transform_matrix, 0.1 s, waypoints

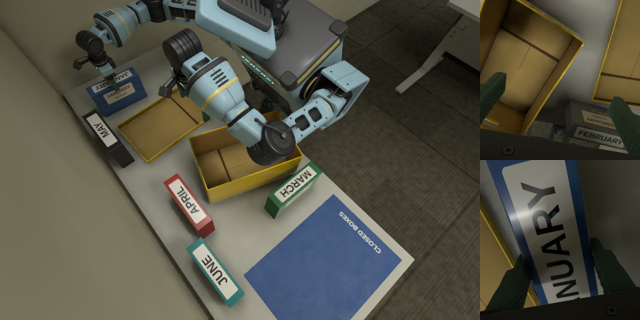R 552 -490 134, 0 0 -100, -4 -100 0, 59. L 431 15 377, 0 0 -100, 0 -100 0, 110. Base. Camera 663 498 1022, -30 -35 -89, -77 64 1
right matrix: 0.999 -0.044 0.000 0.552 -0.044 -0.999 0.000 -0.490 0.000 0.000 -1.000 0.134; gripper: 0.059
left matrix: 1.000 0.000 0.000 0.431 0.000 -1.000 -0.004 0.015 0.000 0.004 -1.000 0.377; gripper: 0.110
base: 0.000 0.000 0.000

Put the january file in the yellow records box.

right matrix: 0.999 -0.042 0.001 0.553 -0.042 -0.999 0.009 -0.490 0.000 -0.009 -1.000 0.193; gripper: 0.046
left matrix: 1.000 0.000 0.000 0.465 0.000 -1.000 0.000 0.067 0.000 0.000 -1.000 0.356
